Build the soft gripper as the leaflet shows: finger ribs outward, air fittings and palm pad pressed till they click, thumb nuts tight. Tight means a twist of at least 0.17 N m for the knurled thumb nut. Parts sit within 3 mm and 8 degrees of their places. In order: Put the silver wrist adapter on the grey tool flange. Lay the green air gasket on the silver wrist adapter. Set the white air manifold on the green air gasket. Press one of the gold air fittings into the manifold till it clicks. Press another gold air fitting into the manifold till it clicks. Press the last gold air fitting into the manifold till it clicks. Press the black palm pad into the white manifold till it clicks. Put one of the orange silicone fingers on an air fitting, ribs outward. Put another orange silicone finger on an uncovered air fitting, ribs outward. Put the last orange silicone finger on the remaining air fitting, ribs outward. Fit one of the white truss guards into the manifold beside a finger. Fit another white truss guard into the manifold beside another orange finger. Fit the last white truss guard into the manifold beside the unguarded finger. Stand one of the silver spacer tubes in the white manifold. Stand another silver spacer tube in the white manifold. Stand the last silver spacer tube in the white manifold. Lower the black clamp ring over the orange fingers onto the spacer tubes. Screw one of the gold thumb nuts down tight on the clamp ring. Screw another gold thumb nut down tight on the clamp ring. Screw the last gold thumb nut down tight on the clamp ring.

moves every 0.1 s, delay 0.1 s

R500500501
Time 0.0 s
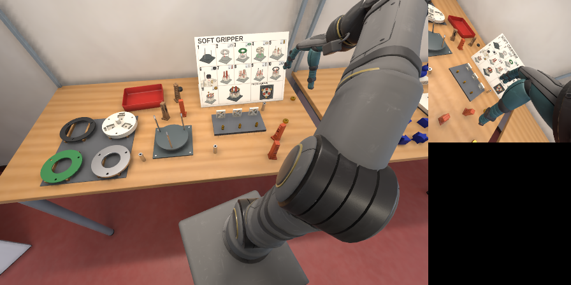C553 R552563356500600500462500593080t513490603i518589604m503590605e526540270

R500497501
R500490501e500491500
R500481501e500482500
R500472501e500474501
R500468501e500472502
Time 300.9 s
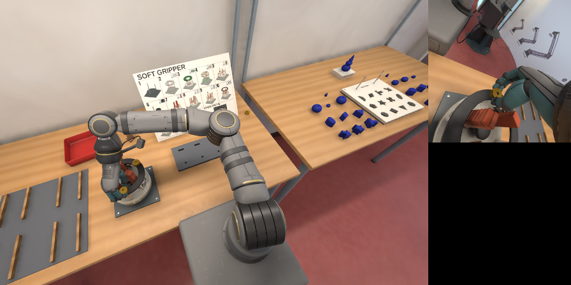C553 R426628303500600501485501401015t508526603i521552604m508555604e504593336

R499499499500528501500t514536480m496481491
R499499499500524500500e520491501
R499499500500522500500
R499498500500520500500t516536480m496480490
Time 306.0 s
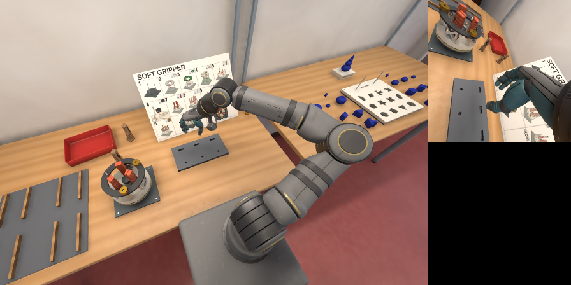C553 R479620357500600500406500535037t512514605i520564606m506564606e570578310

R549514551500525499500
R549516551501524499500
R548516551501524499500e502500496
R548518550501524499500e501501499
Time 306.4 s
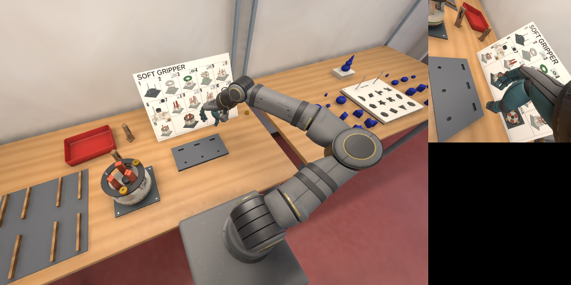C553 R494625374500600499419500559037t512514605i520564606m506564606e572578306

R548518550500525500500e499502503
R548519550500524500500e497501506
R548520550500524500500e495502510
R547521550501524499500e493503513
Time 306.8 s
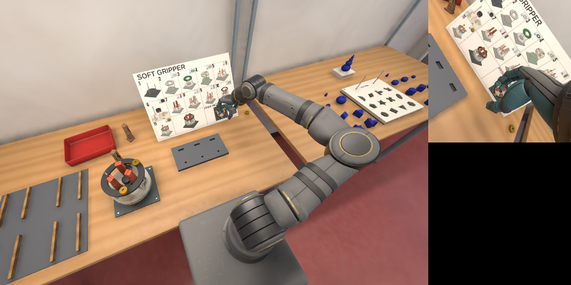C553 R512631392499600499441500580037t512514605i520564606m506564606e572579307

R546522549501524499500e492505516
R544522547501523499500e491507518
R543522545501522499500e490510520
R540523543501521499500
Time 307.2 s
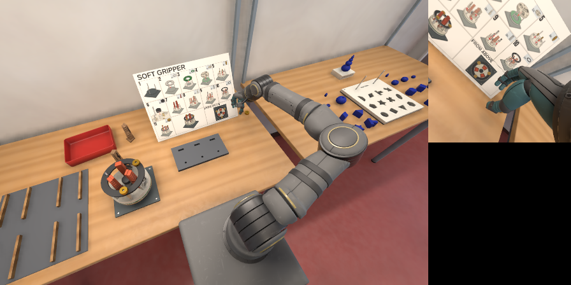C553 R527638407500600499463500593037t512514605i520564606m506564606e569581312

R536524539501519500500
R530525533500516500500
R523524525500512500500
R513518516
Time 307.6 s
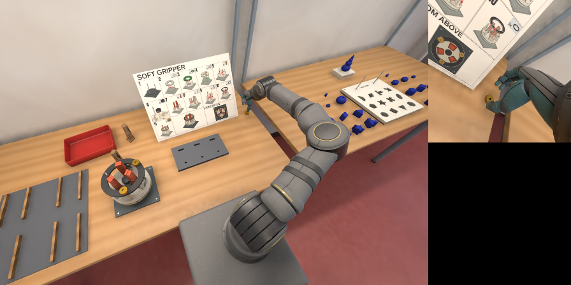C553 R538646418499600499482501598037t512514605i520564606m506564606e566586319

R506510508501504499500
R501504503
hold
hold
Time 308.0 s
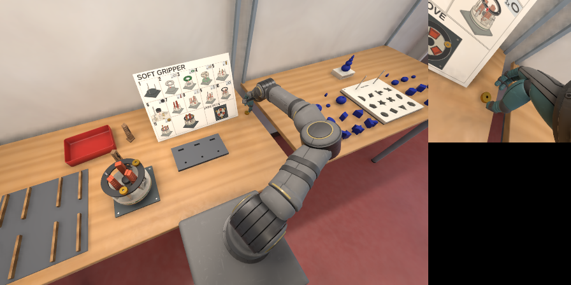C553 R539649420500600500485500599037t512514605i520564606m506564606e565587320

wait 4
R499500500
hold
hold
hold
R500511500
R500521500
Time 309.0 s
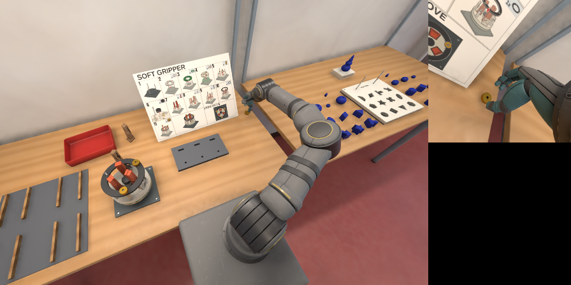C553 R539649420500600500485500599037t512514605i520564606m506564606e565587320

R500527500
R500524500e501513504
R500516500
hold
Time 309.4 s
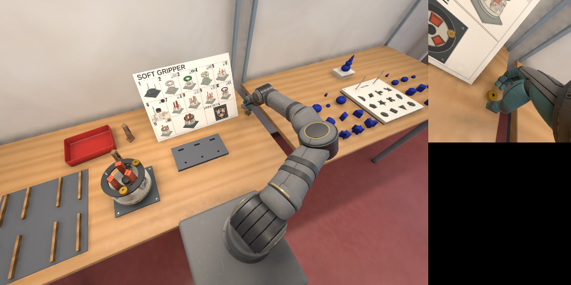C553 R539656420500600500485500599037t512514605i520564606m506564606e565589321

hold
hold
hold
Rt500505500i500494500m500494500
hold
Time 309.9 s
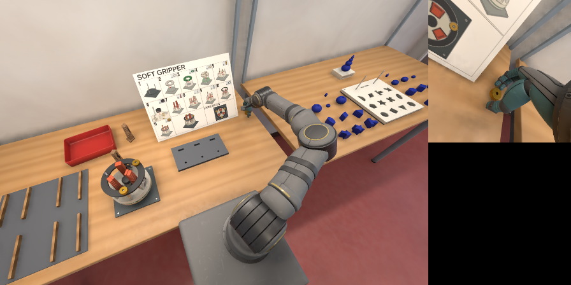C553 R539658420500600500485500599037t512514605i520564606m506564606e565591321

Rt500506500i500494500m500494500
Rt500505500i500494500m500494500
Rt500505500i500494500m500494500
Rt500505500i500494500m500494500
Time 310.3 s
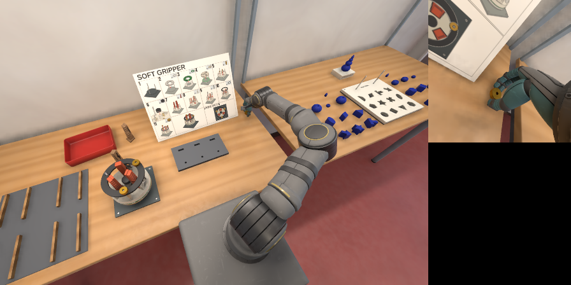C553 R539658420500600500485500599025t513520605i520557606m506557606e565591321

Rt500503500i500494500m500499500
Rt500504499i499498499m500498499
Rt501510497i499496498m499496497
Rt501513496i499495498m499494497
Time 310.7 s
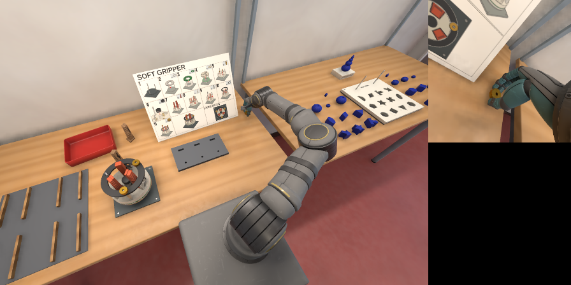C553 R539658420500600500485500599020t512521605i521553606m506555606e565591321

Rt501510497i499496498m500495498
Rt501510498i499495499m500494499
hold
Rm500494498
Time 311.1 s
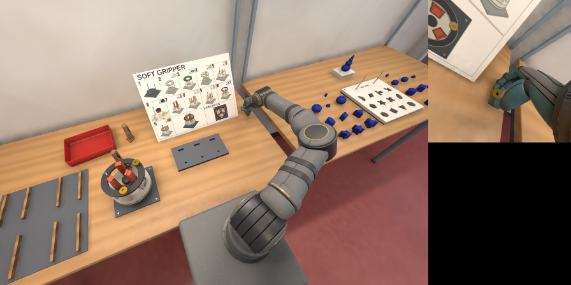C553 R539658420500600500485500599018t513523604i520553605m505554605e565591321

hold
hold
R499492500
R497479499
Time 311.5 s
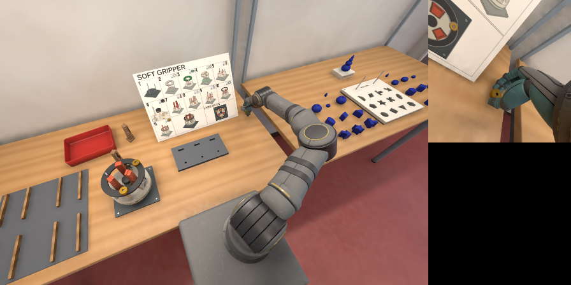C553 R539658420500600500485500599018t513522605i520553606m506554606e565591321

R491466494500499500500
R481457486500498500500
R470456477500497500500
R460459469500496500500e500467482
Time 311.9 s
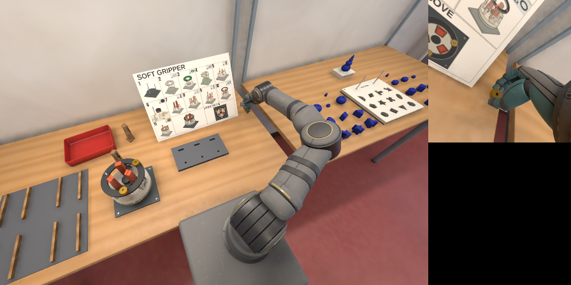C553 R537650419500600500484500599018t513522605i520553606m506554605e565586319

R453465464499495500500t500512497
R449470461499494500500t500514496i499494498m499494497
R446473459499494500500t500515496i499493498m499493497
R445475457499493500500e491471484
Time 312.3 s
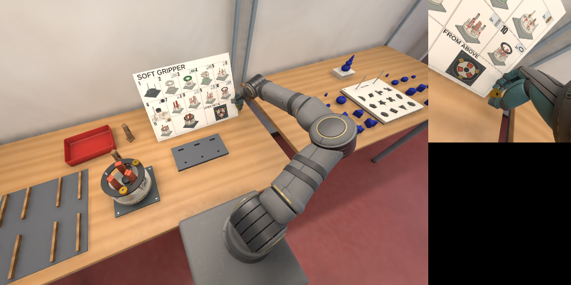C553 R523637408500600500480500598018t512522605i520553605m505554605e564575314

R444477456499493501500t501514496e490474485
R443478456499493501500i499494498e488476487
R443479456500494500500e486477488
R442480456500494500500
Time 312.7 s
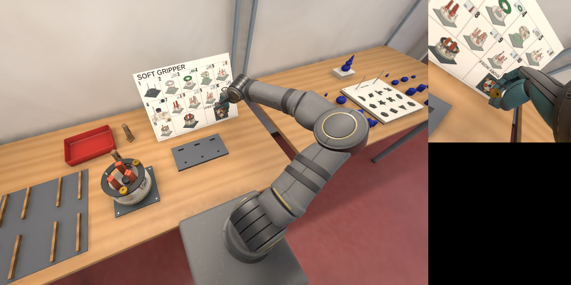C553 R506630394500600500473500596017t512523604i520552605m505554605e561565309

R442481456500494500500
R442482456499493500500
R443483456499493500500e480483497
R443484456499493500500e479485499
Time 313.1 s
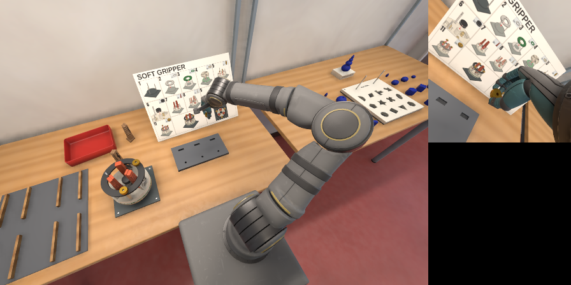C553 R487623380500600501466499594017t512523604i520552605m505554605e555558305

R443485456499494501500e477486500
R442486456500494500500e474487501
R442487455500494501500e471487501
R442488455500493500500
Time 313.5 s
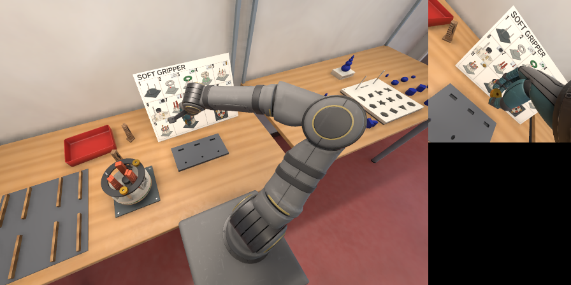C553 R469618366500600500460500592017t512523604i520552605m505554605e548553305

R442488455499493500500
R442489456499493500500
R442490456499493501500
R442491456500494501500e458493499
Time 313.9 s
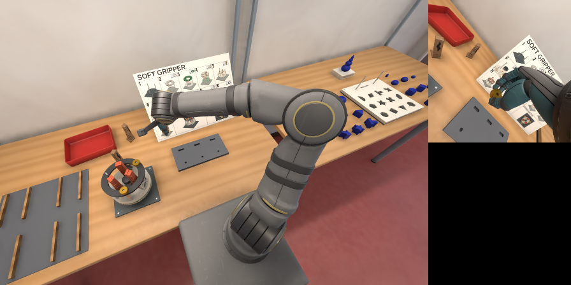C553 R447614350501600500452500588017t512523604i520552605m505554605e533548305

R442492455500494501500e457495499
R442494455500494500500e455499501
R442496456500493500500e454503503
R443499457500493500500e453507506
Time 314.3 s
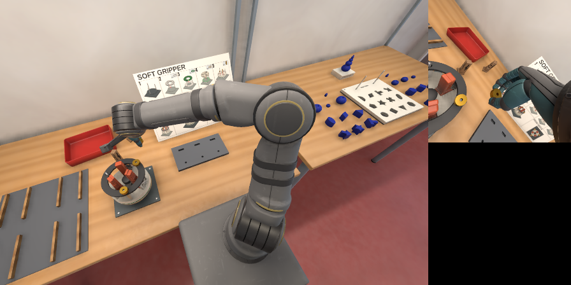C553 R431612337500600500447500585017t512523604i520552605m505554605e523547305

R446506458500493501500e453511508
R450514460500494501500e454515509
R459524467500495501500
R472531478
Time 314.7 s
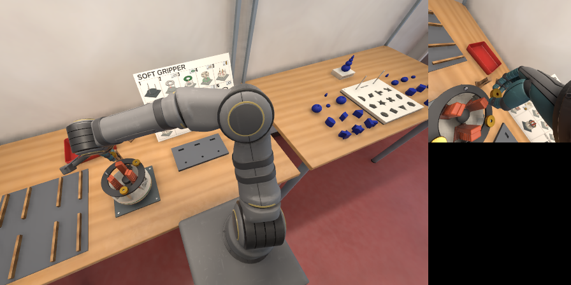C553 R413613324501600500441500581017t512523604i520552605m505554605e508550308

R485530488
hold
R499509498t501512497m501494498
Rt501510498i499496499
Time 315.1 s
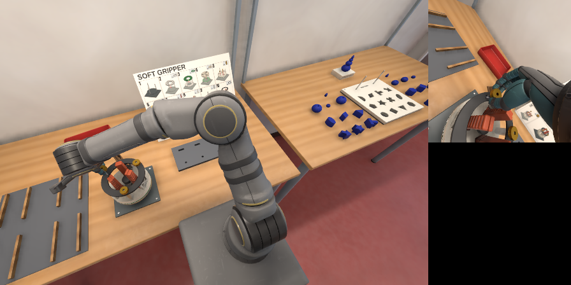C553 R406622318500600500439500579017t512523604i520552605m505554605e499554309

hold
Rt501510497m500495498
Rt501511497
hold
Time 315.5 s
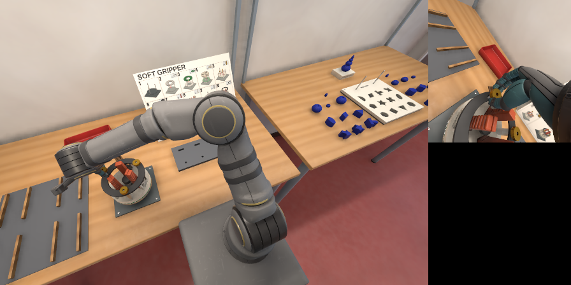C553 R406623318500600500439500579018t512522605i520553605m506554605e499554309

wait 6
R502499501
hold
hold
hold
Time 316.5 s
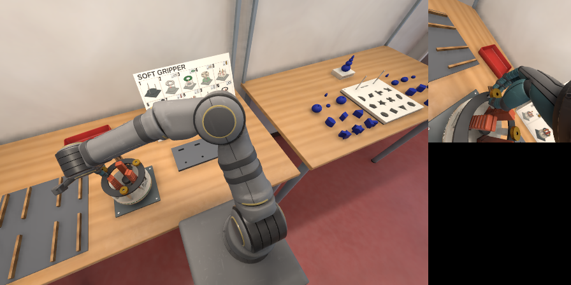C553 R406623318500600500439500579018t512522604i520553605m506554605e499554309

hold
R500502501502500500500
R500505501504500500500
R500507500
R500508501
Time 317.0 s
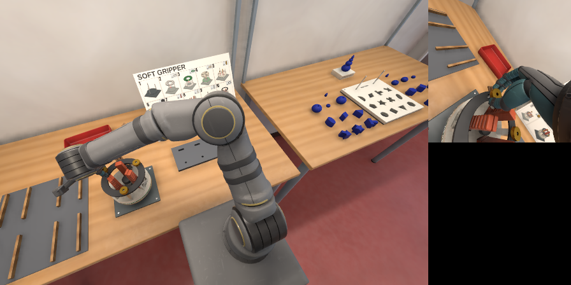C553 R406624318500600502439498579018t512522604i520553605m506554605e499554309

R500508501
R501507501501502500500
R501505501500513500500t502510497
R501502501500525500500
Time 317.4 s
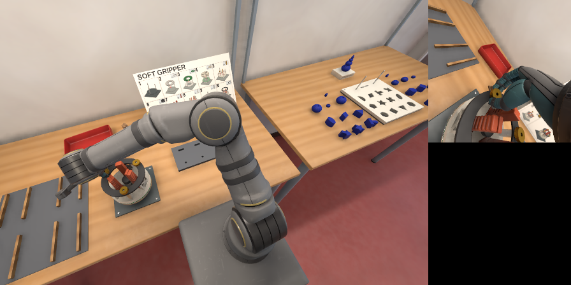C553 R406627318500600504440497580018t512522604i520553605m506554605e497554309

R501500501500535500500e473512494
R501500501500540500500
R501500501500541500500
R501500501500540500500
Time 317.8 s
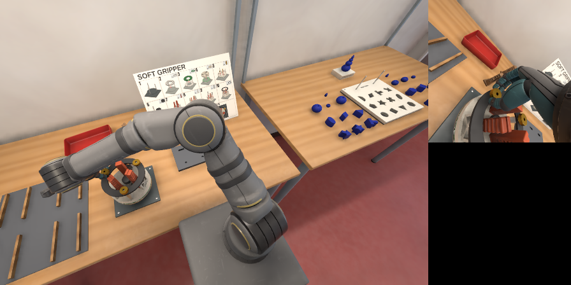C553 R406627318501600503473497596018t513522604i520553606m506554605e490557307

R501500501501529500500
hold
hold
hold
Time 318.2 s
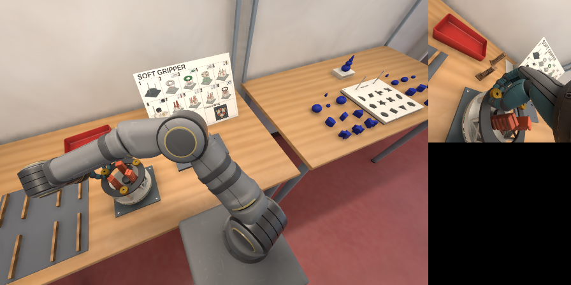C553 R406627318502600503503497600018t513522604i520553606m506554605e482562304

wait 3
R502499501498500501500t501505499i499497499m500497499
R502499500496500502500t500499500i500499500m500499500
R501499496i500501500m500501500
R501499491498500502500t500499500i500502500m500502500
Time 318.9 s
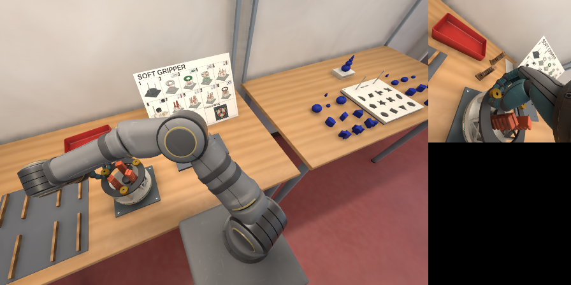C553 R406627318502600502504498600019t513522604i520553606m506554606e482562305

R508499486t500498500i500502500m500502500
R516499487i499501499m500501499
R517500506t500499500e514492506
R512500525i498493498m500497498
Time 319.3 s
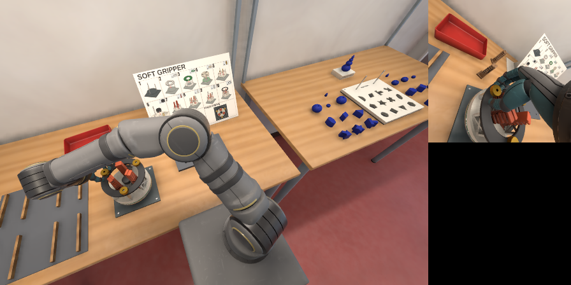C553 R407627316500600501504499600029t513520604i522563607m506561607e484560304

R498500526i498490498m500499500
R485500515i500498500m500501500
R477499507i500502500
R473499505t504504500i500503501
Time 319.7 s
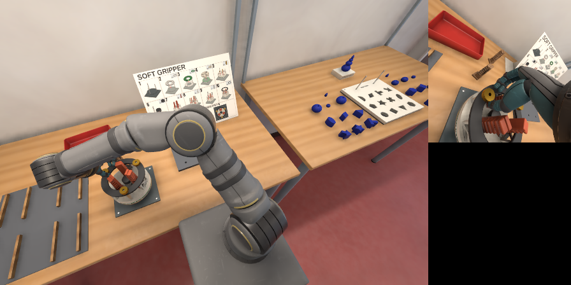C553 R408627321500600500504500600028t509517604i520556605m506558605e485560306

R478500490t509507500
R488500474t510512499
R504500474t505509499m499500500
R517499486t500502500e511490500
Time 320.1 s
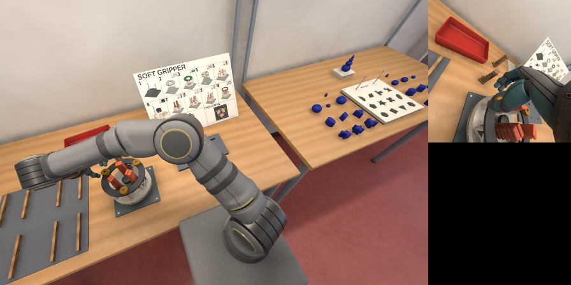C553 R401627319500600500504500600027t513519604i520559606m506559605e480564304

R526499495t498499501
R529500496m498494499
R523499510m499491498
R513500527t499499500i499493499m499492499
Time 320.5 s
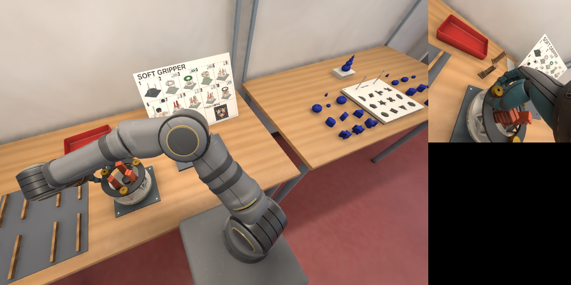C553 R407627315499600501504499600030t513521605i521565606m506563606e484560304

R498500527i498491499m500498500
R485500516i500497499m500501500
R477499507
R474499505t504504500i500501500
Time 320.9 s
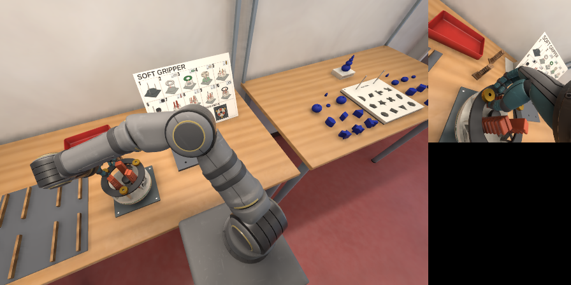C553 R407627322500600500504500600029t507516605i520557605m505557605e483561306

R478500490t509507500
R487500474t510512499e486507492
R504500474t506510498
R517499486t501502500
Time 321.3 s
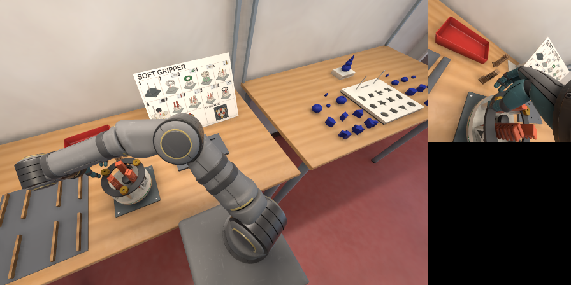C553 R401627319500600500504500600026t513519605i520558605m505558605e480564304

R526499494t498499500m500499500
R529500495m499494499
R523500510m499492499
R514500527t499499500i499493499m499493498
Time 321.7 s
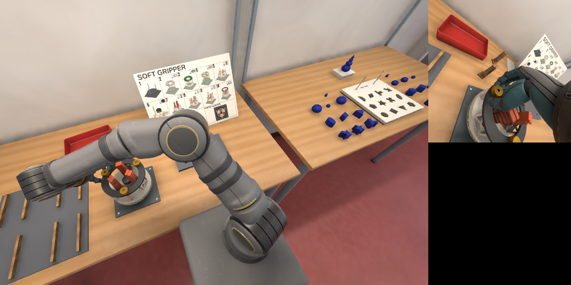C553 R407627315499600501504499600030t513521604i521565606m506563606e484560304

R499500527i499491499m500498500
R485500515i500497499m500501500
R476499507
R473500505t504503500i500501500
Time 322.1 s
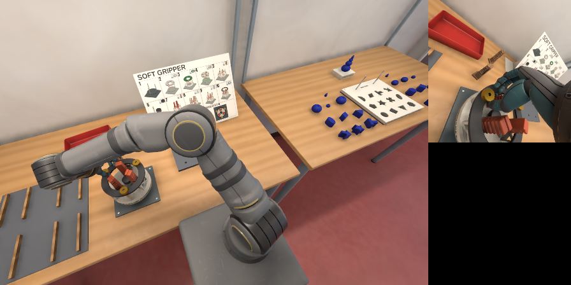C553 R408627322500600500504500600028t509517604i520557605m505557605e485560306

R478500491t509506500e481516496
R488500474t510512500
R504500474
R518499485t500502500
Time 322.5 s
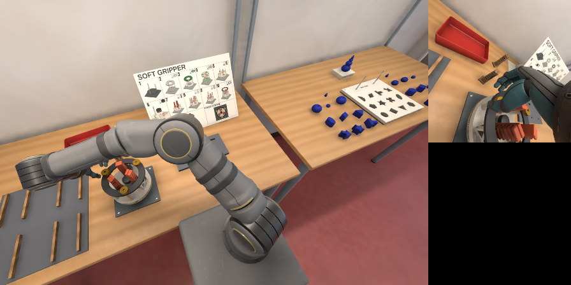C553 R401627319500600500504500600027t513519604i520558605m505558605e479565305

R526499494t498499500
R529499495m499494499
R523499510m499491498
R513500527i498493499m499492498
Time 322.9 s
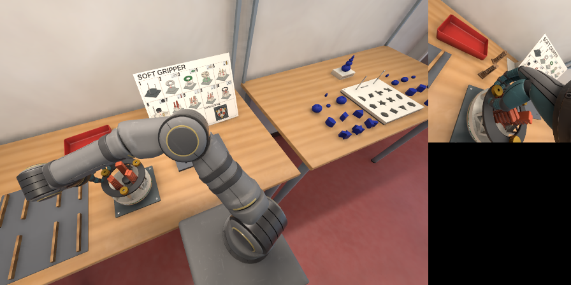C553 R407627315499600501504499600030t513521604i522565606m506563606e484560304

R499500527i498490499m500498499
R485500516i499497499m500501500
R476500507i500499500
R473500505i500501500m500502501
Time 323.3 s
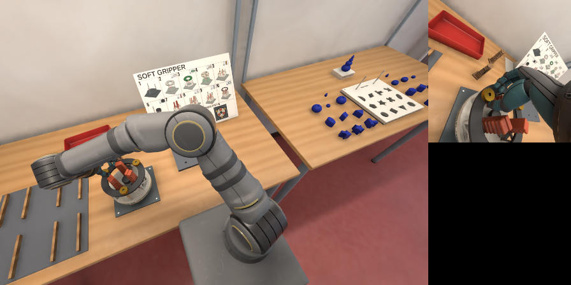C553 R408627321500600500504500600027t509517604i520557605m505557604e485560306

R478500491t509506500e481515496
R488500474t510512500e487508492
R505500474
R518499485t500502500
